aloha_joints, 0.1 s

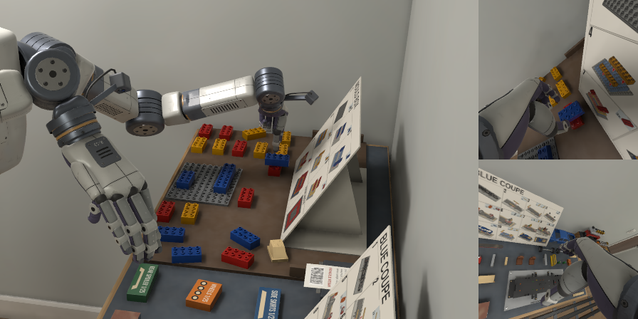R joints 106 26 -86 90 -109 85 -116, 622 -65 1223, 0 0 -100, 100 0 0, 96, tips 15 -12 123, 21 106 124, 4 106 125, -13 107 122, -28 104 102. L joints -5 51 38 83 6 -104 77, 290 763 956, 0 0 -100, 48 -88 0, 28, tips 15 -17 124, 15 -76 126, 6 -44 75, -10 -40 66, -21 -39 60. Torso joints 763. Base. Camera 1239 -588 1742, -56 70 -45, 77 63 2
[-0.087, 0.890, 0.659, 1.456, 0.108, -1.821, 1.344, 0.29, 0.015, -0.017, 0.124, 0.015, -0.076, 0.126, 0.006, -0.044, 0.075, -0.010, -0.040, 0.066, -0.021, -0.039, 0.060, 1.854, 0.460, -1.501, 1.573, -1.896, 1.480, -2.025, 1.00, 0.015, -0.012, 0.123, 0.021, 0.106, 0.124, 0.004, 0.106, 0.125, -0.013, 0.107, 0.122, -0.028, 0.104, 0.102, 0.763, 0.000, 0.000, 0.000]

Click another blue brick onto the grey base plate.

[-0.070, 0.882, 0.645, 1.420, 0.102, -1.805, 1.360, 0.29, 0.015, -0.017, 0.124, 0.015, -0.076, 0.126, 0.006, -0.044, 0.075, -0.010, -0.040, 0.067, -0.021, -0.039, 0.060, 1.854, 0.460, -1.501, 1.574, -1.895, 1.480, -2.025, 1.00, 0.015, -0.012, 0.123, 0.021, 0.106, 0.124, 0.004, 0.106, 0.125, -0.013, 0.107, 0.122, -0.028, 0.104, 0.102, 0.763, 0.000, 0.000, 0.000]
